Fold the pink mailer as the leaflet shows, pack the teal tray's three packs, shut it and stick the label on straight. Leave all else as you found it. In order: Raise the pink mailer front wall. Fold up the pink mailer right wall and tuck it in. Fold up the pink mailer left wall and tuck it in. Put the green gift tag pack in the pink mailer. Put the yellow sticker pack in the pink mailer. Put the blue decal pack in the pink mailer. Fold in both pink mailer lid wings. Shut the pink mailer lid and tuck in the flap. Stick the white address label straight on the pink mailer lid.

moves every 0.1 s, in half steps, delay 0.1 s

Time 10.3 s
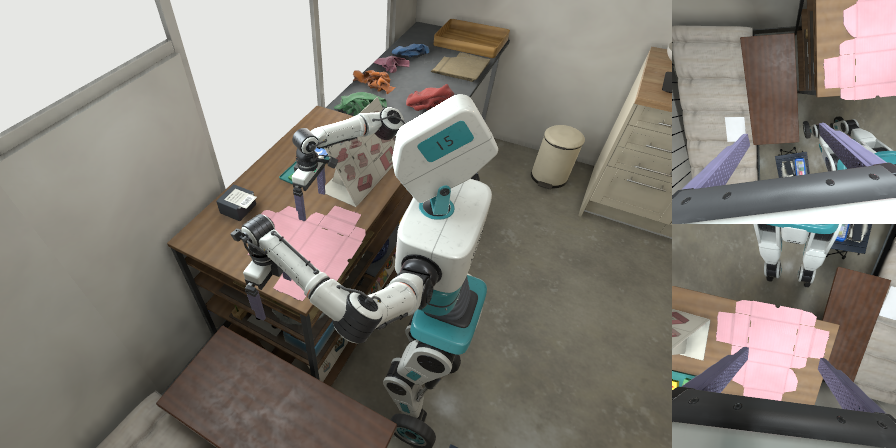C547 R468769529500600500455500411128e533714565 L447758429500600500545500589128e501708381

hold
hold
hold
hold
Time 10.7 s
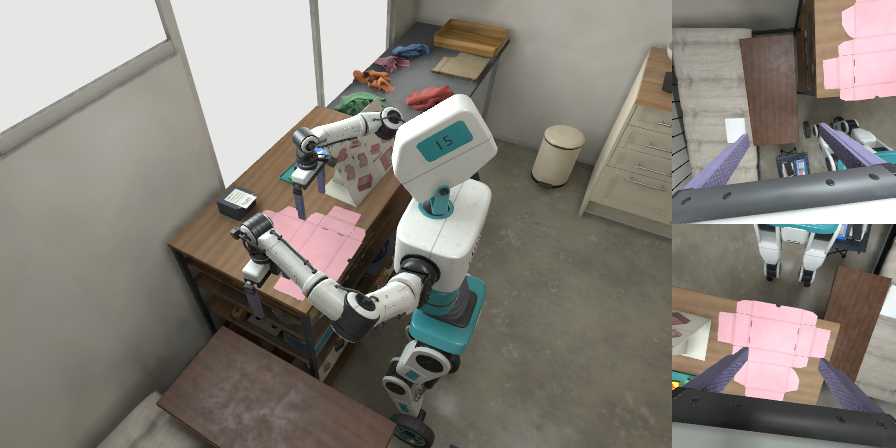C547 R468769529500600500455500411128e533714565 L446757429500600500545500589128e501708381

hold
hold
L499502496500498500500
L501502490501494502500
L500504486504492502500e513506487
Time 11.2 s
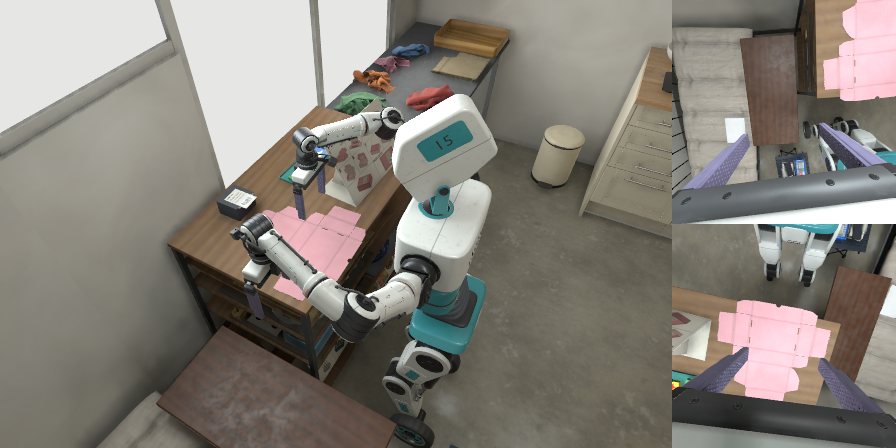C547 R468769529500600500455500411128e533714565 L446758429500600500544500590128e501708381

L502506482504488502500e515506483
L503510479506486501500e517510479
L504514476507484503500e520514475
L504516473508480502500e522520471
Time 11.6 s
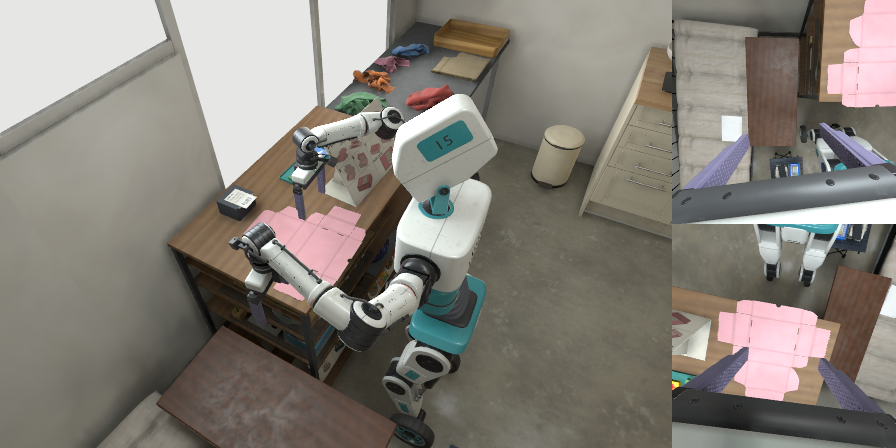C547 R468769529500600500455500411128e533714565 L447760424498600504535497594128e504710377

L505520475510478501500e524524470
L506526477510478501500e524526470
L507530481513478501500e522532469
L507532488514478500500e521538467
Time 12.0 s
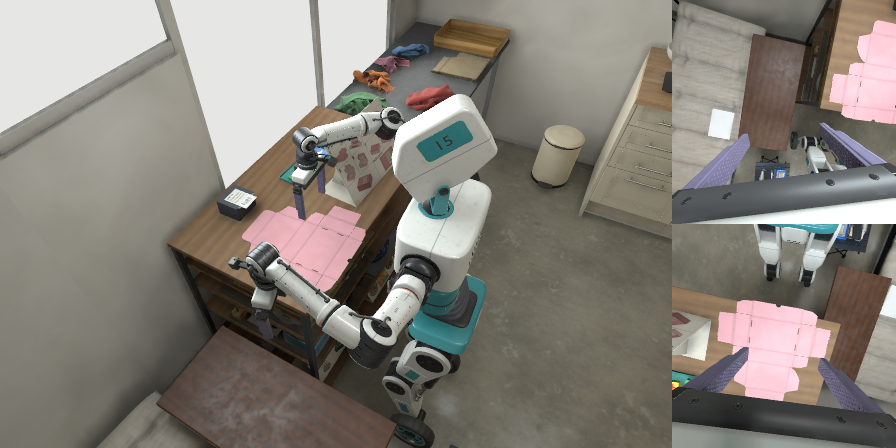C547 R468769529500600500455500411128e533714565 L448765419495599513517488598128e511718368

L509538496515480497500e516542470
L510542505517480496500
L510542515517480496500
L511542524518484495500e506550480
